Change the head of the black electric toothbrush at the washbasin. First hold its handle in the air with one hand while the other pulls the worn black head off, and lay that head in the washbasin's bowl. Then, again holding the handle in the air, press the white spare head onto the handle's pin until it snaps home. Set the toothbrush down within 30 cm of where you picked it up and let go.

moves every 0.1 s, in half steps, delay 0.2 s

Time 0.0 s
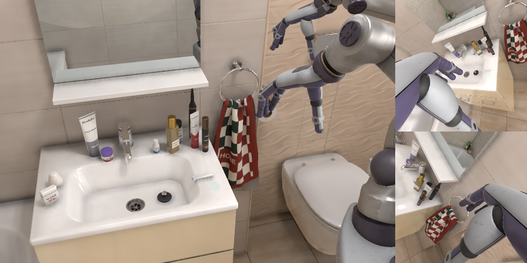C535 R574625532499600500424499565105t516488636i528615637m505616638r482616634 L556626442501600499576499435106t517512636i528385637m505384638r482384634

hold
Lm500501500
Lm500519500r501510502
Lm500542495r504541499
Lm500564476r506569479
Li500501500m500559461r505569459
Lr503541463
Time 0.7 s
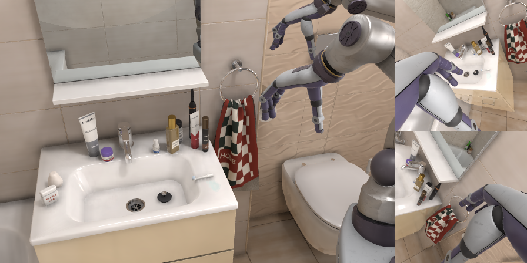C535 R574625532499600500424499565105t516488636i528615637m505616638r482616634 L556626442501600499576499436090t516512636i528385637m506427632r486425632

Lr501515479
Lr500505490
Li500501500r500503492
R497504502499500503500t500506501i499494501m500494500r501494500 L498504505499502503500t500494501i499509501
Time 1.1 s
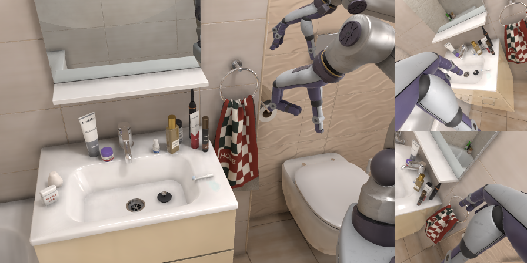C535 R574625532499600500424499565105t516488636i528615637m505616638r482616634 L556626442501600499576499436071t517512636i528386637m505463600r489466596

R489510504497502506500t500511501i499489501m500488500r501488500 L495510516500504504500t500489501i499514501
R476518511492502511500t500511501i499487500m500488500r501488500 L491518533499506507500t500488501i499514501
R465530515488504520500t500512500i499490500m500488500r501489500 L483528548498508513500t500488500i499512498
R456540520485506527500t500511500i499490500m500488500r501489500 L479538564496512518500t500490498i499511490
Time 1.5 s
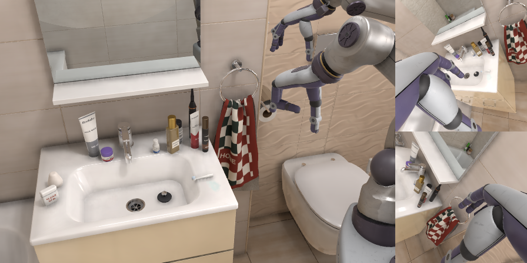C535 R571627533495600497424498565090t517498637i527604638m506605638r483605634 L555628445497600499575501433055t517502637i527399638m506463599r489469589

R448548522482508530500t500511500i499489500m500488500r501489500 L475544575497516520500t500490492i499511482
R443554525481508531500t500511500i499490500m500488500r501489500 L473550583498516522500t500489484i499512478
R446556523479510532500t500510500i499490500m500488500r501488500 L472552586497516524500t500487482i499511485
R449558524480512534500t500509500i499489500m500488500r501488500 L471552587498518526500t500488486i499511493
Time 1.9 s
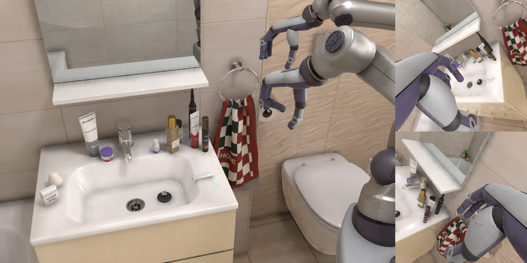C535 R559637537475596485428492569063t517511637i526591638m505591638r485592634 L549637460483599497567509426032t517488629i526415621m505463599r489469589

R453558522480512534500t500509500i499490500m500495500r500495500 L471550584499518523500t500489491i499509498
R454560521477512533500t500508500m500495500r500495500 L471552587497518524500
R457560521478512530500t500504499i500496499m500497499 L472552586497518524500
R460562522478514530500t501516496i499488497m500492498 L471554587500518525500t500500499r500501499
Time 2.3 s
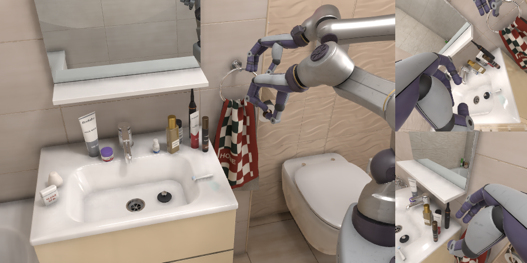C535 R547648541452583474437488577041t517522637i525579638m505581638r485582634 L541649479466594497554517418012t517474614i525427614m505463599r489469589

R462562519477514529500t500501500i500498500m500499500 L471552584499518523500t500497499i500504498m500501497r500501497
R466562517477514529500t501510498i500495499m500497499 L471552584497518524500t500498499i500499500m500500499r500500499
R469564519477514529500t499493502i501506501m500503501 L470550583499516523500t500497499i500502499m500501499
R470566521479516528500 L472546577501516522500t500499500i500498501m500500501r500500501
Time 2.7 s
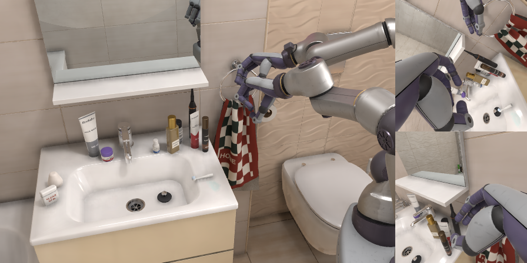C535 R539660544435568466446489583028t517530636i524573637m505576637r486579634 L535659495452588500541522411009t517472613i525429613m506464598r489470587

R470568516479518528500 L476540568499514519500m500500501r500500501
R471570514479518528500 L481532552499512514500t500501500
R473572513479518528500 L487520535501508511500
R473576513482520529500 L492510518501504506500
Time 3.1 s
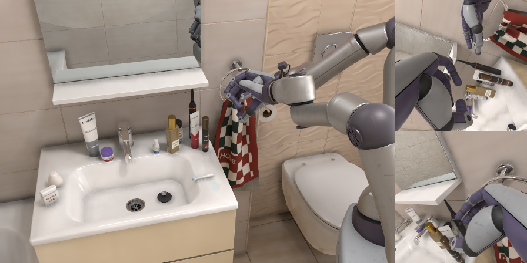C535 R532673547418547466458493590036t516525637i525578638m505578638r486579634 L529668511440580504527525407008t517470613i525428614m505464598r489469588

R475578512483522528500
R476584511486522528500 L498498501
R478584510489524529500
R482580508492524527500 L498500501
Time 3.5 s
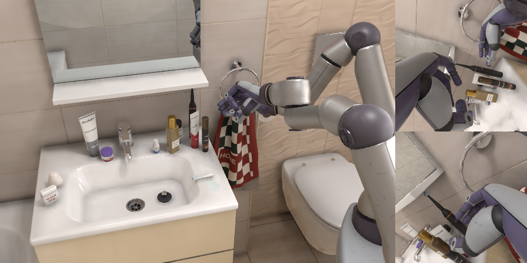C535 R525691551405521475474499597036t516525637i525578638m506578638r486579634 L528670514437577506524527407009t517471613i525427614m505464598r489469588

R485572506496520525500
R489556504497516520500
R492538502498512513500
R496518500501506506500
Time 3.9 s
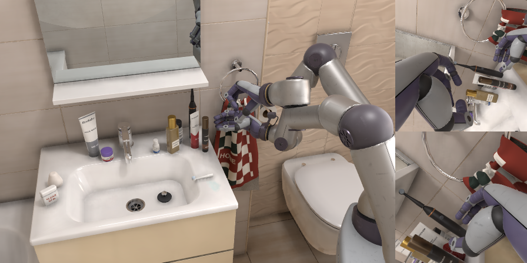C535 R522705553401505488488500599036t516525637i525578638m506578638r486579634 L528670515437577506524527407009t517471613i525427614m506464598r489469588

R498508501
hold
hold
hold
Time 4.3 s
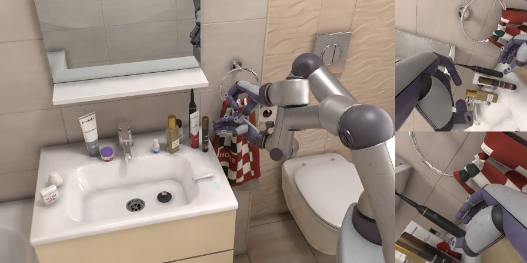C535 R521709553400500492492500600036t516525637i525578638m505578638r486579634 L528670515437577506524527407009t517471613i525427614m505464598r489469588

hold
hold
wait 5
R492498502
R485498506
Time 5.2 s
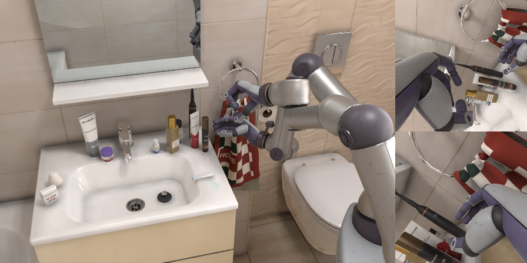C535 R521708553400500492492500600036t516525637i525578638m505578638r486579634 L528670515437577506524527407009t517471613i525427614m506464598r489469588

R475496512
R466494517
R458494519
R458494519
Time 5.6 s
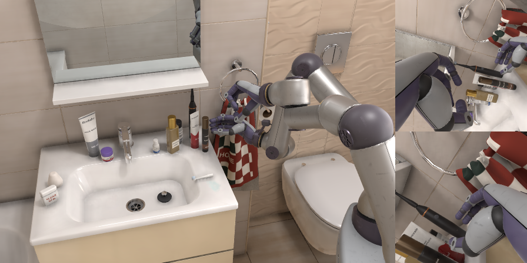C535 R517708555400500492492500600036t516525637i525578638m505578638r486579634 L528670515437577506524527407009t517471613i525427614m505464598r489469588

R459494516
R463496516
R468498513
R473498508
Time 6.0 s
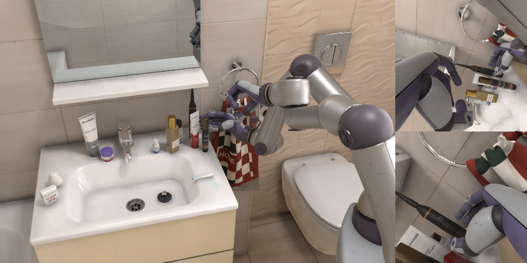C535 R507706559400500492492500600036t516525637i525578638m505578638r486579634 L528670515437577506524527407009t517471613i525427614m505464598r489469588

R473500506
R478500505
R484500504
R490500503
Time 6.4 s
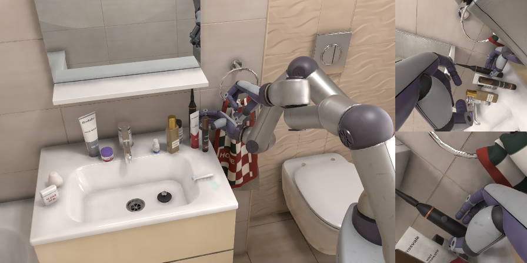C535 R501706561400500492492500600036t516525637i525578638m506578638r486579634 L528670515437577506524527407009t517471613i525427614m505464598r489469588

R495500503
hold
hold
Rt500505500i500498500m500497500r500497500
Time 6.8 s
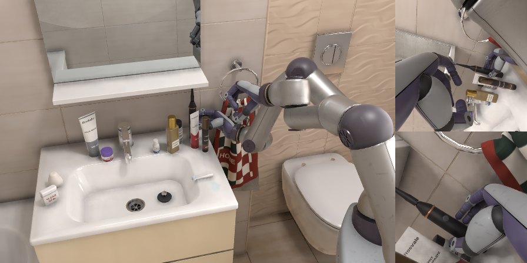C535 R500706561400500492492500600036t516525637i525578638m506578638r486579634 L528670515437577506524527407009t517471613i525427614m506464598r489469588

Rt500507500i500496500m500495500r501494500
hold
Rt500500499i500496500m500495500r501494500
Rt500498500i500496500m500495500r501494500
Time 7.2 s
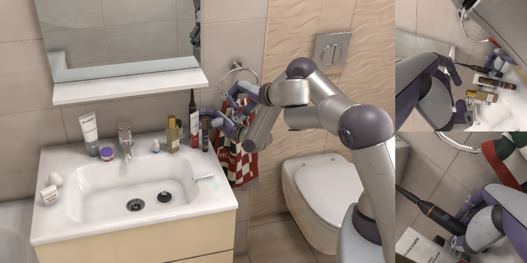C535 R500706561400501492492500600028t516530637i525575638m505574638r486574634 L528670515437577506524527407009t517471613i525427614m505464598r489469588

Ri500496500m500501500r501494500
Ri500496500m500502500r500499500
Ri500496501
Ri500496500
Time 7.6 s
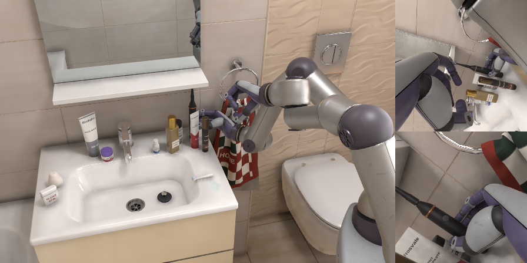C535 R500706561400501492492500600029t516526637i524570638m506573638r487569634 L528670515437577506524527407009t517471613i525427614m505464598r489469588

Rt502518496i499493498m500495499r500497499
Rt504533489i499485494m500490497r500495498
Rt505544481i498478490m500487495r501493498
Rt505541482i498476489r501493497
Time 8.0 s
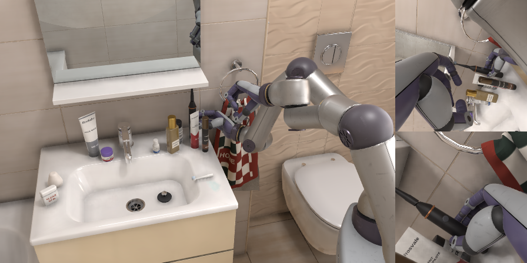C535 R500706561400501492492500600025t516529637i524569638m505571638r487570634 L528670515437577506524527407009t517471613i525427614m505464598r489469588

Rt504541482i498474489m500487495
hold
hold
Rm500488495
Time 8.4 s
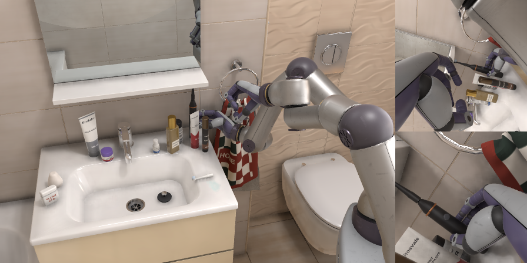C535 R500706561400501492492500600022t517531637i524569638m506570637r487569633 L528670515437577506524527407009t517471613i525427614m505464598r489469588

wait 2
R503498501
R507496501
R513494499
R520496498t505543481i498474490m500487495r500495498
R527498494
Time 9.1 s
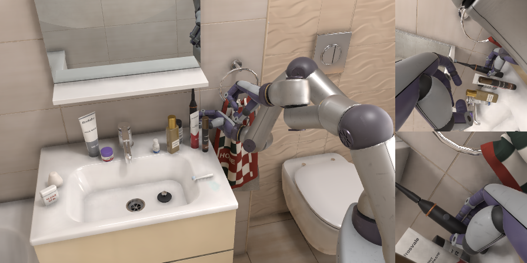C535 R500706561400501492492500600022t517531637i524569638m505570637r487569633 L528670515437577506524527407009t517471613i525427614m505464598r489469588

R533498489
R538498481
R545498473
R550498466
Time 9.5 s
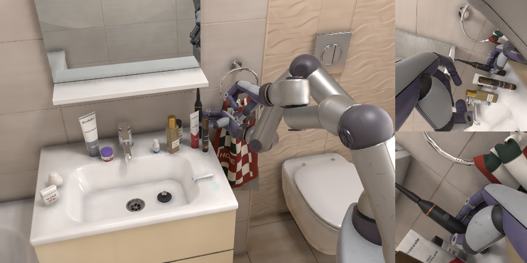C535 R507705560400501492492500600022t517531637i524570638m506570638r487569633 L527670515437577506524527407009t517471613i525427614m506464598r489469588

R549498461498498501500
R547498460496494497500
R540496464493488492500
R533496468491482489500
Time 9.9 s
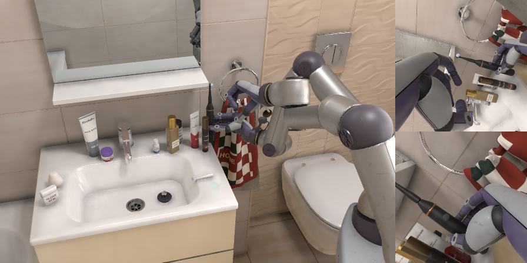C535 R518705552400501491491501600022t517531637i524570638m505570638r487569633 L527670515437577506524527407009t517471613i525427614m506464598r489469588

R526498472490476485500
R522498474488474482500
R520496475487472480500
R520498475486472478500
